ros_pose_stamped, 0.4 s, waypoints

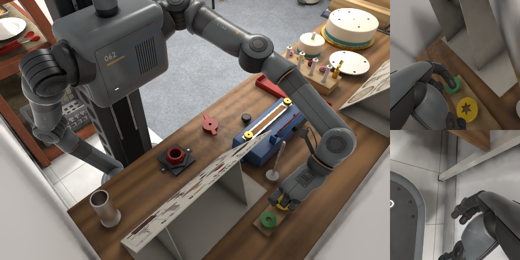R 95 -216 371, -47 5 -88, 69 -61 -40, 66, tips 16 5 124, 27 88 125, 6 88 125, -13 40 67. L 670 79 862, 0 -1 -100, 13 99 -1, 33, tips 17 -12 111, 27 -81 112, 6 -43 75, -13 -40 67. Base. Camera 764 -356 1621, -47 44 -77, 70 71 -2
right_pose: {position: {x: 0.0951, y: -0.2163, z: 0.3712}, orientation: {x: -0.873, y: -0.424, z: 0.205, w: 0.127}}
right_gripper: {position: 0.0665}
right_thumb: {thumb_x: 0.0163, thumb_y: 0.0052, thumb_z: 0.1235}
right_index: {index_x: 0.0273, index_y: 0.0880, index_z: 0.1246}
right_middle: {middle_x: 0.0056, middle_y: 0.0883, middle_z: 0.1246}
right_ring: {ring_x: -0.0131, ring_y: 0.0404, ring_z: 0.0665}
left_pose: {position: {x: 0.6700, y: 0.0794, z: 0.8616}, orientation: {x: 0.066, y: 0.998, z: -0.003, w: 0.002}}
left_gripper: {position: 0.0335}
left_thumb: {thumb_x: 0.0172, thumb_y: -0.0121, thumb_z: 0.1108}
left_index: {index_x: 0.0270, index_y: -0.0806, index_z: 0.1119}
left_middle: {middle_x: 0.0056, middle_y: -0.0434, middle_z: 0.0750}
left_ring: {ring_x: -0.0131, ring_y: -0.0403, ring_z: 0.0671}
base: {forward: 0.0000, left: 0.0000, turn_left: 0.000}

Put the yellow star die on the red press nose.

right_pose: {position: {x: 0.0952, y: -0.2162, z: 0.3711}, orientation: {x: -0.873, y: -0.424, z: 0.205, w: 0.127}}
right_gripper: {position: 0.0673}
right_thumb: {thumb_x: 0.0163, thumb_y: 0.0053, thumb_z: 0.1235}
right_index: {index_x: 0.0278, index_y: 0.0881, index_z: 0.1246}
right_middle: {middle_x: 0.0056, middle_y: 0.0884, middle_z: 0.1246}
right_ring: {ring_x: -0.0132, ring_y: 0.0404, ring_z: 0.0666}
left_pose: {position: {x: 0.6714, y: 0.0793, z: 0.8280}, orientation: {x: 0.061, y: 0.998, z: -0.006, w: 0.005}}
left_gripper: {position: 0.0344}
left_thumb: {thumb_x: 0.0173, thumb_y: -0.0119, thumb_z: 0.1114}
left_index: {index_x: 0.0270, index_y: -0.0805, index_z: 0.1115}
left_middle: {middle_x: 0.0056, middle_y: -0.0433, middle_z: 0.0750}
left_ring: {ring_x: -0.0131, ring_y: -0.0395, ring_z: 0.0666}
